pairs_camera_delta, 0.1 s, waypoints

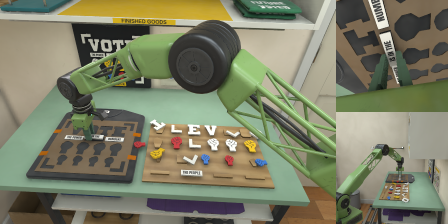R -303 99 885, -2 79 61, -5 61 -79, 19. Base. Camera 648, 2 -80 -61

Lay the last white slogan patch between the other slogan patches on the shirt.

position x=+0 y=+3 z=+2 rotation rx=+0.0 ry=-0.1 rz=+0.0 grip=-3 | base forward=+0 left=+0 turn_left=-0.1
